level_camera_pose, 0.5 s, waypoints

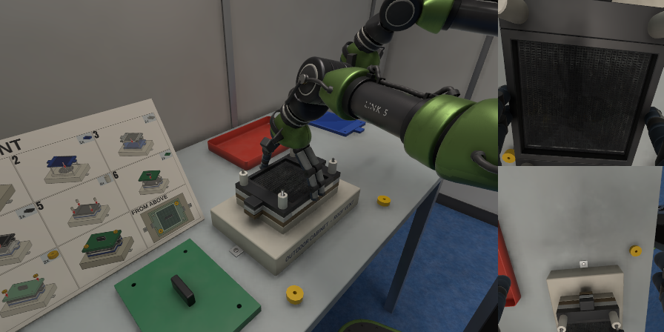R 247 267 693, 0 100 0, 68 0 -73, 126, tips 0 -84 140, 12 82 141, -12 83 142. L 72 363 530, 0 100 1, -68 0 73, 126, tips 0 76 144, 12 -78 144, -12 -78 144. Base. Camera 467, -2 53 85, 100 4 0
R562567423500600500568500427126t500500500i500500500m500500500 L518591383500600501432500573126t500500500i500500500m500500500 B500500500

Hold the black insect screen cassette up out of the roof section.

Rt500499499i500502499m500502499 L518589382500600500432500573122t500470508i500526508m500526508
